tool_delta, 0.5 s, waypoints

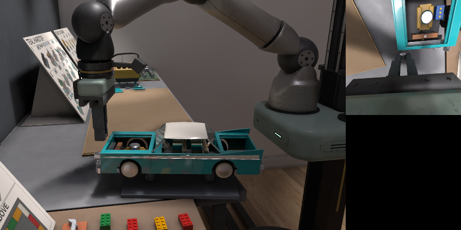R -151 234 620, 0 100 0, -2 0 -100, 13. Base. Camera 323, 0 30 95, 100 0 0

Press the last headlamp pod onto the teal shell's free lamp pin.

R506501500501500500487
